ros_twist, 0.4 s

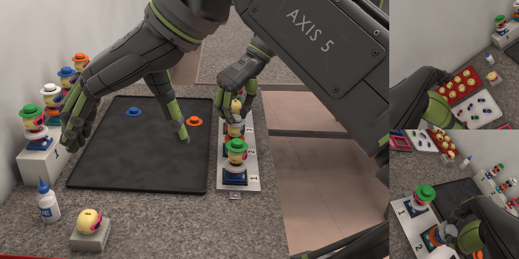R 359 -70 112, 0 1 -100, 86 50 1, 18, tips 15 30 124, 24 62 125, 7 63 125, -10 42 56, -22 42 51. L 499 308 301, 0 0 -100, -100 0 0, 96, tips 15 12 123, 21 -106 124, 4 -106 125, -13 -107 122, -28 -104 102. Base. Camera 398 653 530, 7 -84 -54, -100 -8 0

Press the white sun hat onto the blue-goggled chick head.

right_twist: {linear: {x: -0.002, y: 0.000, z: 0.007}, angular: {x: 0.00, y: 0.00, z: 0.00}}
right_gripper: {position: 0.003}
right_thumb: {thumb_x: 0.000, thumb_y: 0.000, thumb_z: 0.000}
right_index: {index_x: 0.000, index_y: 0.000, index_z: 0.000}
right_middle: {middle_x: 0.000, middle_y: 0.000, middle_z: 0.000}
right_ring: {ring_x: 0.000, ring_y: 0.000, ring_z: 0.000}
right_little: {little_x: 0.000, little_y: 0.000, little_z: 0.000}
left_twist: {linear: {x: -0.002, y: 0.000, z: 0.001}, angular: {x: 0.00, y: 0.00, z: 0.00}}
left_gripper: {position: 0.096}
left_thumb: {thumb_x: 0.000, thumb_y: 0.000, thumb_z: 0.000}
left_index: {index_x: 0.000, index_y: 0.000, index_z: 0.000}
left_middle: {middle_x: 0.000, middle_y: 0.000, middle_z: 0.000}
left_ring: {ring_x: 0.000, ring_y: 0.000, ring_z: 0.000}
left_little: {little_x: 0.000, little_y: 0.000, little_z: 0.000}
cmd_vel: {linear: {x: 0.000, y: 0.000}, angular: {z: 0.000}}
